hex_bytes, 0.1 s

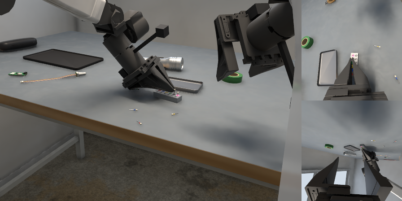R 178 174 531, -26 57 78, -94 2 -34, 75. L 58 254 657, 65 75 -11, -41 22 -89, 3. Camera 1085, 1 40 91, 100 -3 0

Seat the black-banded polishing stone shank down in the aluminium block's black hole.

8008008008008008000008027F980880680E807FAA
